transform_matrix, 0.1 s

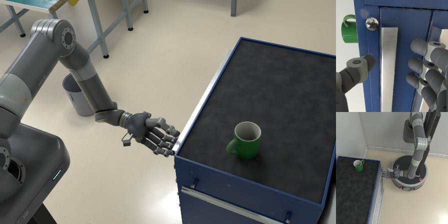R 316 462 61, 99 0 -12, -12 0 -99, 52, tips 0 -39 176, 30 36 178, 0 36 178, -30 36 178. Camera 726 -226 1062, -35 58 -73, 90 43 -9
matrix: -0.003 -0.117 0.993 0.316 -1.000 0.000 -0.003 0.462 0.000 -0.993 -0.117 0.061; gripper: 0.052; thumb: 0.000 -0.039 0.176; index: 0.030 0.036 0.178; middle: 0.000 0.036 0.178; ring: -0.030 0.036 0.178

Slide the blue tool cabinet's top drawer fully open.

matrix: -0.003 -0.117 0.993 0.331 -1.000 0.002 -0.003 0.462 -0.001 -0.993 -0.117 0.061; thumb: 0.000 -0.039 0.175; index: 0.030 0.037 0.178; middle: 0.000 0.037 0.178; ring: -0.030 0.037 0.178
